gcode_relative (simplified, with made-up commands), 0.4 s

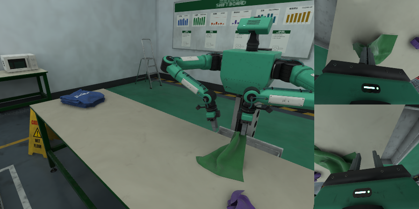R 426 -16 891, -8 29 -96, -97 -25 1, 37. L 509 173 972, 0 -1 -100, 95 31 -1, 2. Base. Camera 1421 413 1459, -67 -64 -37, -69 72 0

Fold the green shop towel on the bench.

T1 G91 G1 X25.2 Y53.5 Z-25.7 A-7.5 B-2.0 C6.3 S39.9
T2 G91 G1 X-0.5 Y6.3 Z-6.8 A0.0 B0.0 C0.0 S1.4
